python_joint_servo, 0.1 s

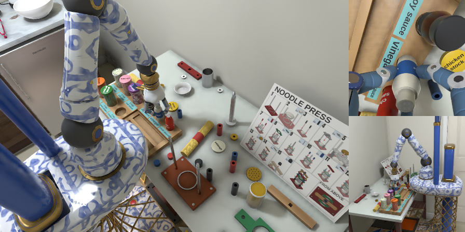R joints -28 27 -9 135 11 19 15, 363 111 83, 1 -1 -100, 100 -8 1, 29, tips 0 -23 146, 20 11 146, -19 11 146. Torso joints 565. Base. Camera 41 -524 878, 34 54 -77, 77 -63 -10
arm.servo_j([-0.493, 0.469, -0.150, 2.351, 0.187, 0.325, 0.265])
arm.gripper.move(0.029)
arm.move_thumb(0.000, -0.023, 0.146)
arm.move_index(0.020, 0.011, 0.146)
arm.move_middle(-0.019, 0.011, 0.146)
torso.move(0.565)
base.move(0.000, 0.000, 0.000)

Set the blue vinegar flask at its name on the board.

arm.servo_j([-0.481, 0.497, -0.136, 2.352, 0.196, 0.293, 0.256])
arm.gripper.move(0.014)
arm.move_thumb(0.000, -0.015, 0.143)
arm.move_index(0.009, 0.004, 0.141)
arm.move_middle(-0.010, 0.007, 0.142)
